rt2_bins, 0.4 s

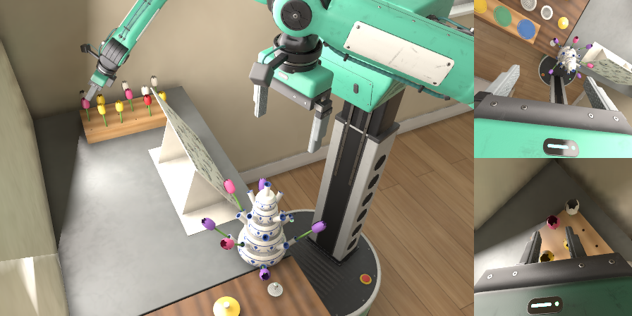R 488 -757 971, 39 -41 -82, -76 -65 -4, 42. L 542 177 1419, 1 -1 -100, 0 -100 1, 110. Base. Camera 979 517 1862, -50 -52 -69, -73 68 2

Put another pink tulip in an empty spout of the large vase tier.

0 129 123 122 128 128 128 159 128 128 128 128 128 128 0 128 128 128
